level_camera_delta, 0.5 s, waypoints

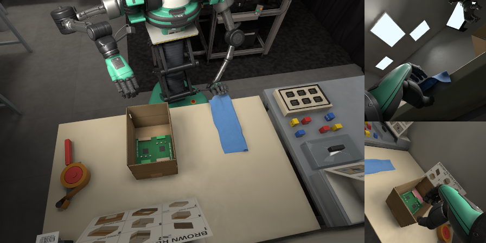R -196 616 516, 5 100 -8, 56 -10 -82, 45, tips 15 17 125, 21 77 125, 4 77 126, -12 77 121, -28 79 110. L 215 915 698, 17 -12 -98, 3 99 -11, 54, tips 15 -13 124, 21 -81 125, 4 -84 125, -12 -84 121, -28 -85 109. Base. Camera 1711, 0 86 51, 100 0 0

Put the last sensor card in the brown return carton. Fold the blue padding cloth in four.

R500500500500500500499t500500500i500500500m500499500r500500500l500499500 L500494502499500501490t500496500i500505500m500507500r500507500l500506500 B500500500
